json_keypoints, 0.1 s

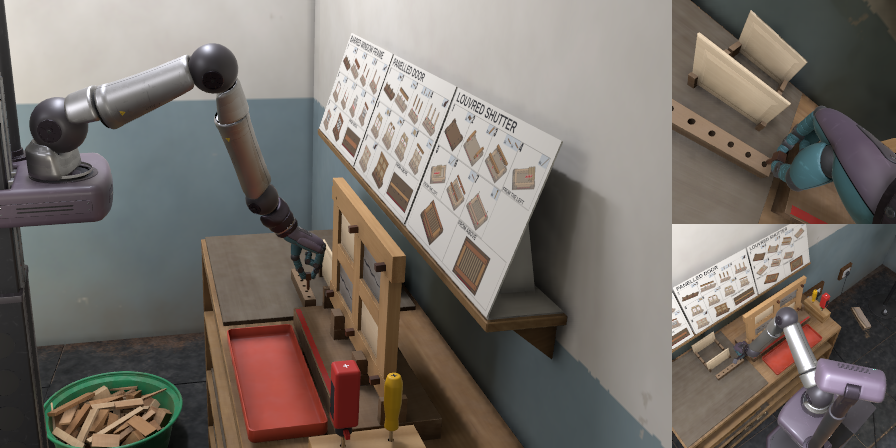R 602 4 861, 0 0 -100, 100 -5 0, 1, tips 15 35 124, 16 58 125, 7 45 63, -10 42 56, -22 42 51. Camera 156 -1708 1653, 27 90 -35, 96 -28 3
{"arm": {"points": [602.1, 4.0, 980.7, 591.8, 4.5, 860.6, 613.2, 3.4, 860.7], "thumb": [15.5, 35.1, 124.1], "index": [15.7, 58.3, 125.4], "middle": [6.8, 44.7, 62.6], "ring": [-10.3, 42.2, 55.9], "little": [-22.1, 42.2, 50.5]}}

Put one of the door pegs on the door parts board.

{"arm": {"points": [602.7, 3.0, 970.0, 593.1, 3.4, 850.0, 613.1, 2.3, 850.0], "thumb": [16.3, 45.2, 121.1], "index": [17.8, 48.1, 121.3], "middle": [6.8, 44.7, 62.5], "ring": [-10.5, 42.3, 55.8], "little": [-21.7, 42.2, 50.3]}}
